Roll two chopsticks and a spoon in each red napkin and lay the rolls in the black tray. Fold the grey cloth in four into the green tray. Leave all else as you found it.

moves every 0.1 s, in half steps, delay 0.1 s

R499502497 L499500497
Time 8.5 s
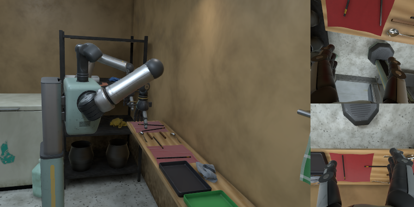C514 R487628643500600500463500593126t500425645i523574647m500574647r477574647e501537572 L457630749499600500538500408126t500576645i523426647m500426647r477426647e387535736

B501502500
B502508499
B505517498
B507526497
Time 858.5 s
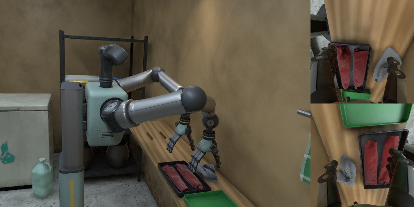C514 R573648545500600500405500469126t500427645i523571647m500571647r477571647e539553483 L547650599496600498595505531126t500574646i523428647m500428647r477428647e506553656

R510504516501500498500t500500499 L520504509m500504499
R510504516502500496500t500502500i500497500m500498500r500497500 L520504509500500496500t500498499i500503500m500504500r500504500
R512504517t500504500i500495500m500496500r500496500 L521504512501500494500t500497500i500503500m500504500r500504500
R511504519499500497500t500506500i500495500m500495500r500495500 L523504513t500495500i500503500m500505500r500504500
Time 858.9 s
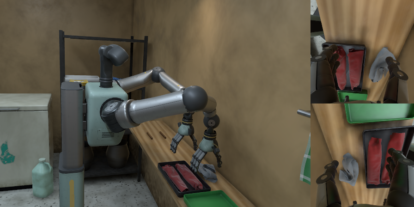C514 R575649548502600501405502469122t500429645i523569647m500569647r477569647e540553486 L552650601498600499595502531119t500570645i523432647m500434647r477433647e507554655

R512506521499500497500t500503500i500496500r500496500 L524506511502500496500i500503500r500504500
R512506521502500496500t500504500i500496500m500496500r500496500 L524506511503500495500t500496500i500504500m500504500r500504500
R513506519502500496500t500506500i500496500r500496500 L524506511503500495500m500504500r500504500
R513504519502500496500t500509499i500496499m500495499r500495499 L524504511500500496500t500496499i500504499m500504499r500504499
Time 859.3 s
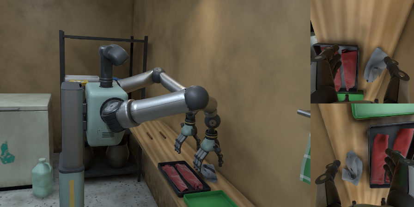C514 R578650553504600501405504469111t500434646i523563647m500564647r477563647e542554490 L558651604501600500595499531109t500565645i523437647m500439647r477439647e507555654

R513504519t500508499i500496499 L523504513500500496500t500493499i500506499m500504499r500504499
R513506519502500496500t500507500i500496500m500496500r500496500e505496522 L523506513503500495500t500491500i500504500m500505500r500504500
R511506519t500505500i500494500m500495500r500495500 L522506510t500492500i500504500m500505500r500506500
R512504517t500501500i500494500m500495500r500494500 L522504510500500496500t500497500i500505500m500506500r500506500
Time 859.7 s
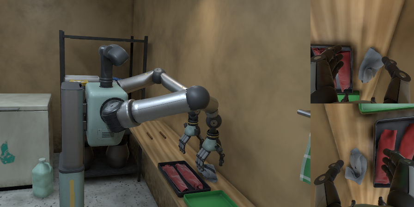C514 R582651557506600502405506469097t500444645i523557646m500558646r477557646e544554494 L563652606504600502595495530097t500559645i523443647m500444646r477444646e508555653

R510504516499500497500t500503500i500495500m500495500r500495500 L519504511500500496500t500496500m500506500r500505500
R508504515500500496500t500502500i500494500m500495500r500495500 L517504510502500496500t500498500i500504500m500506500r500506500
R507504514t500505500i500494500m500495500r500495500 L514502509502500496500t500495500i500505500m500505500r500505500
R505502509t500502500i500495500m500495500r500495500 L511502505t500497500i500505500r500504500
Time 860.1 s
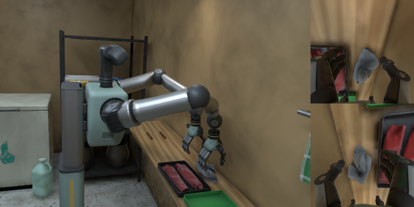C514 R585652560508600502405508469088t500446645i523551646m500552647r477551646e545554498 L568653609507600502595493530085t500554645i523448647m500451646r477450646e509557652

R502502505t500502500m500495500r500496500 Lt500497500i500505500
Rt500502500m500496500 L500502500501500498500t500497500
Rt500504500 Lt500496500
Rt500502500m500499500 L497500501t500498500m500502500r500502500
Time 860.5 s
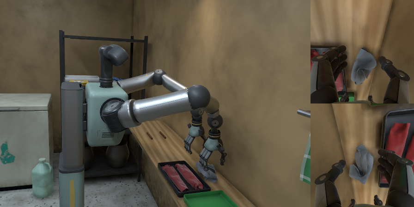C514 R586652562508600502405508469080t500448645i523546646m500547646r477546646e545554499 L570653609508600503595492530079t500551645i523453647m500454646r477454646e509557651

R497500501t500503500i500497500m500498500r500497500 Lt500495500i500503500m500503500r500504500
Rt500501500i500499500m500499500r500499500 Lt500498500i500501500m500500501r500500501
R496500503501498498500t500504500i500498500m500498500r500498500 L492500507m500501500r500501500
R497502505t500503500i500498500 L485500517t500496500i500502500m500503500r500503500
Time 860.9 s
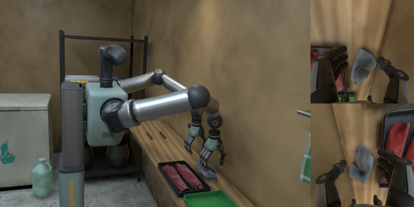C514 R586652562508600502405509469076t500451645i523545646m500545646r477545646e545554499 L570653609508600503595491530074t500547645i523455647m500455647r477456647e509557652

R498504508502498496500t500506500i500496500m500496500r500496500 L478498527499500502500t500498500i500503500m500502500r500502500
R498506510500496496500t500501500i500497500m500497500r500497500 L473498534t500499500i500501500e484488534
R498506510500494496500t500504500i500496500m500496500r500496500 L469498536499500502500t500496500i500503500m500503500r500503500e482488538
R498506513501494494500t500500499i500499500m500499500r500499500 L466498539t500498500m500502500r500502500e479490543
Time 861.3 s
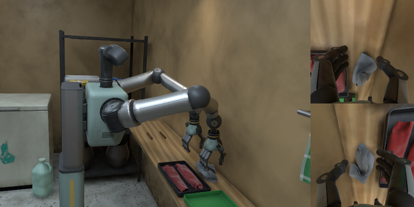C514 R586653563510599503406511467069t500455645i523542646m500542646r477542646e545555499 L566653614508600503595492530071t500546645i523457647m500457647r477457647e506555657

R498508513501496494500t500504500i500498500m500498500r500498500 L466498544499500502500t500500499i500501500m500501500r500501500e476490546
R498508514503494495500t500501500 L464498547t500496500i500502500m500502500r500502500
R498508514503494495500t500504500i500495500m500495500r500495500 L461498550498500504500t500499500r500501500
R498508514501494494500t500505500i500495500m500495500r500495500 L459498549t500496500i500504500m500503500r500503500
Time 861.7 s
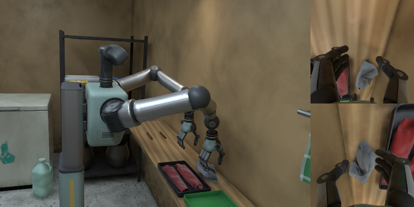C514 R586654566514599505408515463065t500457645i523540646m500540647r477540646e546555500 L559652624507600502595493530067t500544645i523458647m500459647r477459647e501553668

R499508515502494492500i500495500m500495500r500495500 L458498551t500499500i500501500m500501500r500501500
R498508514502494492500t500505500i500496500m500495500r500496500 L458498551501500503500t500495500i500502500m500502500r500503500
R498508514501494494500t500505500i500495500m500495500r500495500 L461498550500500504500t500497500i500503500m500503500
R499508515501494494500t500505500m500496500 L461498550498500504500t500499500i500501500m500501500r500501500
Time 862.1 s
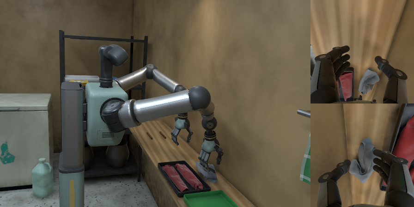C514 R586656570520598506411521459054t500462645i523534646m500534647r477534647e547556502 L549651637504600501595495530061t500540645i523461647m500462647r477462647e492552681

R499508515502494492500t500505500i500495500m500495500r500495500 L461496550t500496500i500502500m500502500r500502500e461492539
R498508514502494492500t500505500 L461496550499500502500t500499500e461490535
R497508512499494493500t500505500i500495500m500495500r500495500 L461498546500500504500t500495500i500505500m500505500r500505500
R499508511499494493500t500502500i500500501m500499500r500499500 L464498543t500495500i500505500m500505500r500505500
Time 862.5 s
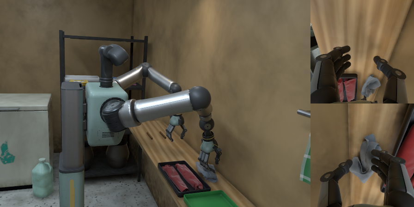C514 R586657573524597508414525455045t500467645i523530646m500529647r477530647e547557503 L542650646503600500595497530057t500538645i523463647m500463647r477463647e485551688

R499508511501494494500t500504499i500498500m500498500r500498500 L468498540t500495500i500505500m500505500r500505500
R499506511502494496500t500502500 L469498536499500502500t500499500i500501500m500501500r500501500
R498506510500496496500t500505500i500495500m500495500r500495500 L471498533t500495499i500503499m500503499r500503499
R498506508500498496500t500505500i500495500m500495500r500495500 L477500529t500498500i500502500m500501500r500502500
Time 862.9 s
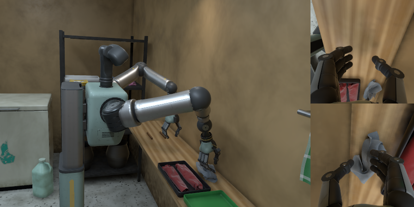C514 R587659576528596509418529451038t500471645i523527647m500527647r477527647e548557505 L534650656501600500595499531048t500534645i523468647m500468647r477468647e475551696

Rt500505500 L483502521t500499500i500501500r500501500
R500502500501498498500r500499500 Lt500496499i500502500m500502500r500502500
Rt500501500i500499500r500499500 Lt500499500i500501500m500501500r500501500
Rt500502500i500498500m500499500r500499500 L499500497t500499500
